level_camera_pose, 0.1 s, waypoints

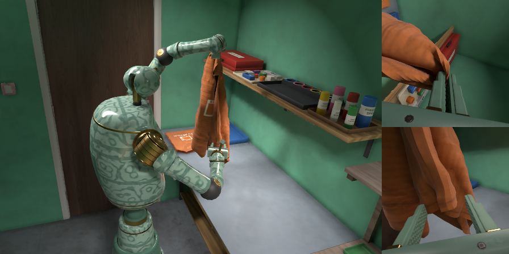R 201 794 1489, 13 7 99, 99 -1 -13, 60. L 152 274 1615, 8 32 94, 2 -95 32, 4. Base. Camera 1107, 2 42 91, 100 -5 0
R550698622513507599599499487060 L538568654508532594502405532004 B500500500

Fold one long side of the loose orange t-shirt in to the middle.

R551698628513507599599499487060 L538568653509531595503405531005
